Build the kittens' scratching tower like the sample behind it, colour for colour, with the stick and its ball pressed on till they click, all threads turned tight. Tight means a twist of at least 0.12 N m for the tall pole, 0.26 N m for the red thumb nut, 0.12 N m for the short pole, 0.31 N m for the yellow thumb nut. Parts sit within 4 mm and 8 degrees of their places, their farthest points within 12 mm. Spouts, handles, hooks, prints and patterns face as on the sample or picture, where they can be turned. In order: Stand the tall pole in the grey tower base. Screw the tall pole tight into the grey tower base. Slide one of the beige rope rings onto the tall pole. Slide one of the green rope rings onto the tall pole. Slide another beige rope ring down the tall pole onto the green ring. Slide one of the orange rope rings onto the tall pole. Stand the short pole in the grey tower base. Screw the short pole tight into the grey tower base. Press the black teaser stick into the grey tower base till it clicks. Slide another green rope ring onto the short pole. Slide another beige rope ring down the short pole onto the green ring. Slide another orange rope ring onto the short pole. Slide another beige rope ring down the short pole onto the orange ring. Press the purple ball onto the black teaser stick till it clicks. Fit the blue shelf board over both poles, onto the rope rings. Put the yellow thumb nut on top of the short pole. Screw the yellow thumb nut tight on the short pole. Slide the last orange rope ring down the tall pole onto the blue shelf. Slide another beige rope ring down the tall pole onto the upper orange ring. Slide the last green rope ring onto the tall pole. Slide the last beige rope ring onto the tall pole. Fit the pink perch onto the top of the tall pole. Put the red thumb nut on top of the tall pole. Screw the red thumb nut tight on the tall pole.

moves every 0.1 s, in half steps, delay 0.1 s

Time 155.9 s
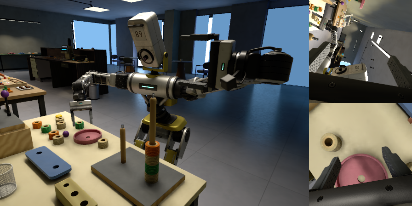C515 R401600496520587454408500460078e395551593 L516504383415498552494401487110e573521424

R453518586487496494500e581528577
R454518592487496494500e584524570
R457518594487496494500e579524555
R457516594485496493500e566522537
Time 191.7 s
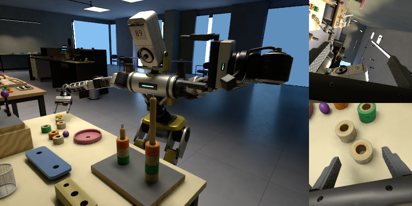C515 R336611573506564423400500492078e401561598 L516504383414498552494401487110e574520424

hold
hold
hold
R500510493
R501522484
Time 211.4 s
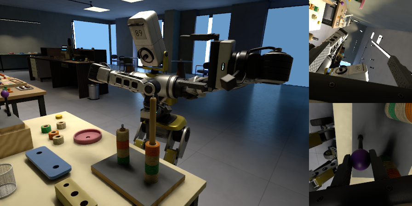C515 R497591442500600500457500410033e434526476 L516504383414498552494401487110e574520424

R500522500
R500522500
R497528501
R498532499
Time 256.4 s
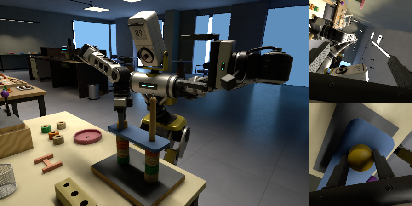C515 R466577440500600500509500600045e420505492 L516504383414498552494401487110e574520424

R498500499500566500500
hold
R498500499500504500500
hold
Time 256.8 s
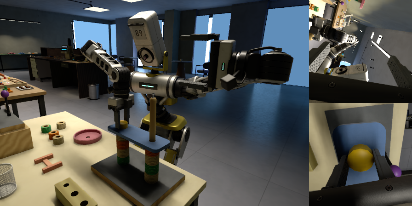C515 R466577440500600500556500583045e423501494 L516504383414498552494401487110e574520424

R498500499500492500511
R498500499500454500500
R498500499500412500500
R498500499500390500500
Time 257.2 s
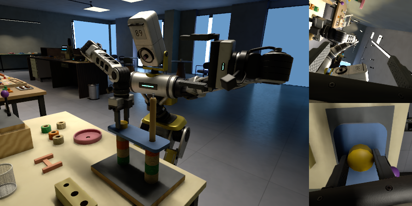C515 R466577440500600500545500589045e422502493 L516504383414498552494401487110e574520424

R498500499500386500500
R500500500500384500500
R502500501500386500500
R502500501499388502500e490522494
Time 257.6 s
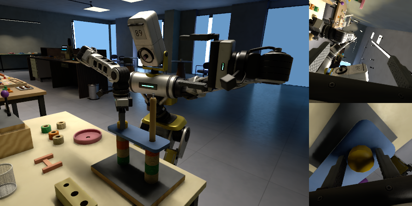C515 R466577440500600500465500594056e417509491 L516504383414498552494401487110e574520424

R500500500499388502500
R500500500502388501500
R500500500502388501500
R500502500500388500500
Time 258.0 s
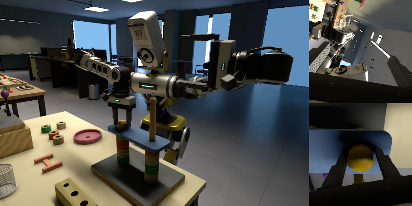C515 R466577440499600500407500537056e415514490 L516504383414498552494401487110e574520424

R500502500500390500500
R500500500500390500500
R500500500500388500500e496516495
R500500500502388501500
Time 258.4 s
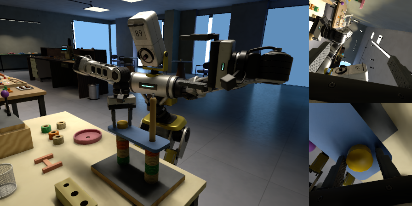C515 R466577440500600500415500448056e412520488 L516504383414498552494401487110e574520424

R500500500502388501500
R500500500500388500500
R500500500500388500500
R500500500500388500500
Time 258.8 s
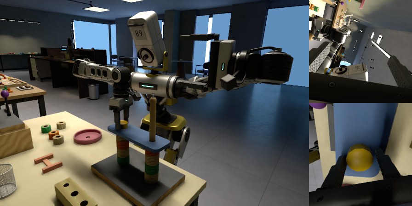C515 R466577440499600500471500404056e412523487 L516504383414498552494401487110e574520424

R501500498500388500500
R500500500502388501500
R502500501502388501500e499510497
R500502500500390500500
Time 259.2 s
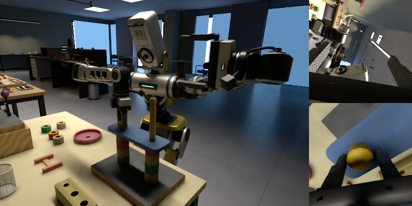C515 R466577440499600500560500420056e411528486 L516504383414498552494401487110e574520424

R500500500500390500500
R500500500502388501500
R500500500502388501500
R500500500500388500500
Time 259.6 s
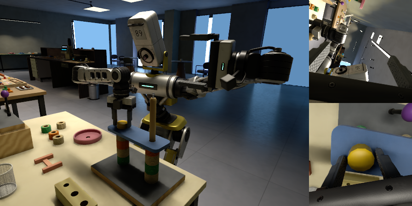C515 R466577440499600500599501489056e411531485 L516504383414498552494401487110e574520424

R500500500500396500500
R500500500500434500500
R500500500500476500500
hold
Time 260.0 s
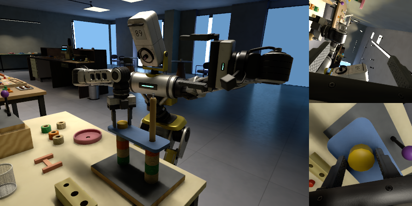C515 R466577440500600500589500546056e411533485 L516504383414498552494401487110e574520424

R500500500500500500483
hold
hold
hold
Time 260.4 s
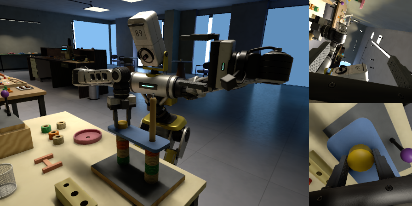C515 R466577440500600500588500548045e411533485 L516504383414498552494401487110e574520424

R498500499500500500493
R498502499
R498504499500508500500
R498504499500546500504
R498504499500588500500e501486503
R498504499500610500500
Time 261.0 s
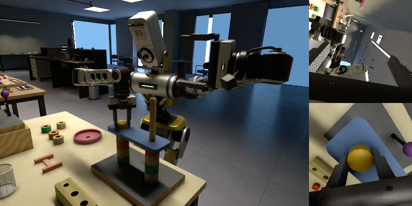C515 R466577440500600500598500518045e411532485 L516504383414498552494401487110e574520424

R498504499500614500500
R498504499500612500500
R498504499500612500500
R498502499500614500500
